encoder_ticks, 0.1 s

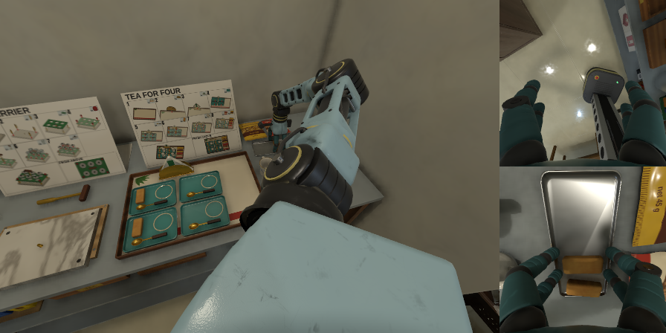R joints 42 101 -86 65 120 -55 11, 225 -711 827, 0 0 -100, 56 -83 0, 61, tips 18 -39 131, 19 39 131, -19 39 131, -19 -39 131. L joints 58 88 -44 130 -82 101 -35, 347 330 1032, 0 0 -100, 22 -98 0, 112, tips 19 66 131, 19 -66 131, -19 -66 131, -19 66 131. Torso joints 701. Base. Head -67 49. Camera 83 -73 1399, 26 -60 -75, -92 -40 0
2523,3192,1068,2788,3416,1419,2174,61,18,-39,131,19,39,131,-19,39,131,-19,-39,131,2703,3052,1543,3525,1114,3193,1647,112,19,66,131,19,-66,131,-19,-66,131,-19,66,131,701,0,0,2048,1291,2603

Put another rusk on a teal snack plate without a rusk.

2523,3192,1067,2787,3417,1420,2173,50,19,-35,131,19,33,131,-19,33,131,-19,-33,131,2703,3052,1543,3525,1114,3193,1647,112,19,66,131,19,-66,131,-19,-66,131,-19,66,131,701,0,0,2048,1291,2603
